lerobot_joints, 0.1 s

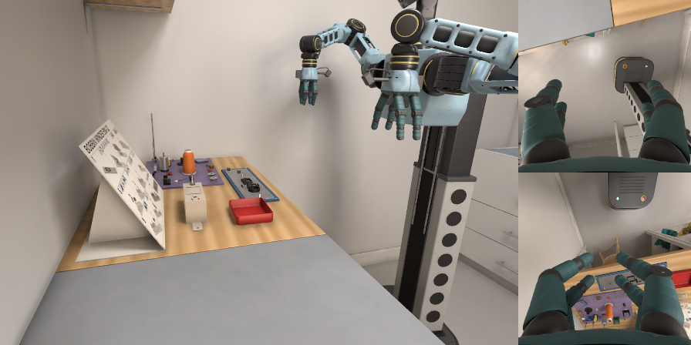R joints -10 131 23 127 -52 73 133, 359 -248 309, 0 0 -100, 0 100 0, 29, tips 19 -23 130, 19 23 130, -19 23 130, -19 -23 130. L joints 95 103 -73 137 -74 105 -53, 287 357 292, 0 -1 -100, 0 -100 1, 112, tips 19 66 131, 19 -66 131, -19 -66 131, -19 66 131. Torso joints 752. Base. Camera 668 1082 406, -8 -95 -29, -100 8 2
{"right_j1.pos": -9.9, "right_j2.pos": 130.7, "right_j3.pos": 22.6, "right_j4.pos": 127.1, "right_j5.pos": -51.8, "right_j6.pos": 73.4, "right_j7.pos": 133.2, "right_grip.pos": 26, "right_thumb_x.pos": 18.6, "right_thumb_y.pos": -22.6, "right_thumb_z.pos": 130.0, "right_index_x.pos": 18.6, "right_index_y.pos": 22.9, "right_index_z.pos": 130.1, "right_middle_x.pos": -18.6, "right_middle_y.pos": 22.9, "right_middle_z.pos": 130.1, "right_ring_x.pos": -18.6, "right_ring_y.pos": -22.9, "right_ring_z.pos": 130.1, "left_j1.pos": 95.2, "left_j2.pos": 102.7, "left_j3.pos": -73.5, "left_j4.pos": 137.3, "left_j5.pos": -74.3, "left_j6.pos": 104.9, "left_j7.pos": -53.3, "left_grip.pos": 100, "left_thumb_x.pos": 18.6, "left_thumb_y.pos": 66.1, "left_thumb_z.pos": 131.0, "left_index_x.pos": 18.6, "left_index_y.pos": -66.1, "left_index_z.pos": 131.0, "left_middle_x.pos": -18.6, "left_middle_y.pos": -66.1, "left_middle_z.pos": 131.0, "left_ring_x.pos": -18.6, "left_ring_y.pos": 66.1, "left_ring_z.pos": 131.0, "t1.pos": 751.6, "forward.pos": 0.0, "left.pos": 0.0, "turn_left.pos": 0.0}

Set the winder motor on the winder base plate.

{"right_j1.pos": -10.0, "right_j2.pos": 130.8, "right_j3.pos": 22.6, "right_j4.pos": 127.1, "right_j5.pos": -52.0, "right_j6.pos": 73.2, "right_j7.pos": 133.3, "right_grip.pos": 28, "right_thumb_x.pos": 18.6, "right_thumb_y.pos": -25.6, "right_thumb_z.pos": 131.0, "right_index_x.pos": 18.6, "right_index_y.pos": 25.9, "right_index_z.pos": 131.1, "right_middle_x.pos": -18.6, "right_middle_y.pos": 25.9, "right_middle_z.pos": 131.1, "right_ring_x.pos": -18.6, "right_ring_y.pos": -25.9, "right_ring_z.pos": 131.1, "left_j1.pos": 97.0, "left_j2.pos": 102.8, "left_j3.pos": -75.2, "left_j4.pos": 137.2, "left_j5.pos": -74.9, "left_j6.pos": 105.7, "left_j7.pos": -53.8, "left_grip.pos": 100, "left_thumb_x.pos": 18.6, "left_thumb_y.pos": 66.1, "left_thumb_z.pos": 131.0, "left_index_x.pos": 18.6, "left_index_y.pos": -66.1, "left_index_z.pos": 131.0, "left_middle_x.pos": -18.6, "left_middle_y.pos": -66.1, "left_middle_z.pos": 131.0, "left_ring_x.pos": -18.6, "left_ring_y.pos": 66.2, "left_ring_z.pos": 131.0, "t1.pos": 752.6, "forward.pos": 0.0, "left.pos": 0.0, "turn_left.pos": 0.0}
